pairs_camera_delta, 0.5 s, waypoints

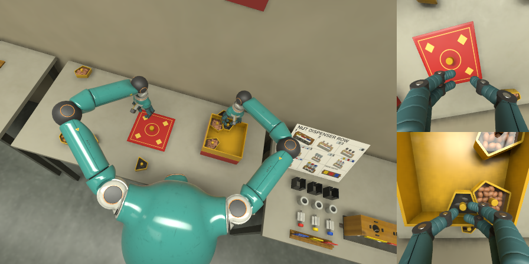R 170 -53 1273, -18 44 88, -97 -23 -8, 12, tips 0 -17 145, 12 17 147, -12 8 144. L -280 -102 1183, -14 42 90, -86 -51 11, 26, tips 0 22 146, 12 -21 146, -12 -21 147. Base. Camera 1208, 14 -42 -89

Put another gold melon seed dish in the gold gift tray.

R: position x=+3 y=-67 z=+12 rotation rx=-0.5 ry=+3.7 rz=+5.1 grip=+14 thumb thumb_x=+0 thumb_y=-5 thumb_z=+0 index index_x=+0 index_y=+5 index_z=+0 middle middle_x=+0 middle_y=+12 middle_z=+2 | L: position x=+0 y=+0 z=+0 grip=-1 thumb thumb_x=+0 thumb_y=+1 thumb_z=+0 index index_x=+0 index_y=+0 index_z=+0 middle middle_x=+0 middle_y=+0 middle_z=+0 | base forward=+0 left=+0 turn_left=+0.0
